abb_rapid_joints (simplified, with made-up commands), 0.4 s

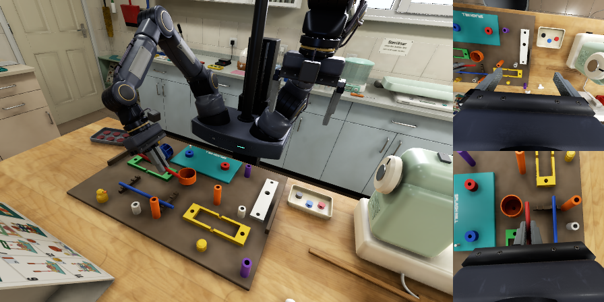R joints -8 44 -3 79 16 57 85, 554 -57 87, -1 52 -85, 100 4 1, 9. L joints -9 15 -2 72 -19 95 5, 458 273 310, 0 0 -100, 0 100 0, 110. Torso joints 502. Base. Camera 935 299 491, -77 -31 -56, -42 90 7
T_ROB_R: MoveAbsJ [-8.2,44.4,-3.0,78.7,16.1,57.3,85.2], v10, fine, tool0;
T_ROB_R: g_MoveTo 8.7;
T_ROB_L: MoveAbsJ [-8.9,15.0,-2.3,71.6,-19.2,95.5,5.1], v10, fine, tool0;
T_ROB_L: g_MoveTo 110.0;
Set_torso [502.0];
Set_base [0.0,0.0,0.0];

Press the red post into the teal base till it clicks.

T_ROB_R: MoveAbsJ [-20.4,36.6,-12.1,84.4,1.2,62.0,94.5], v200, fine, tool0;
T_ROB_R: g_MoveTo 0.0;
T_ROB_L: MoveAbsJ [-8.9,15.1,-2.4,71.3,-19.4,95.6,5.0], v10, fine, tool0;
Set_base [0.1,0.0,0.0];
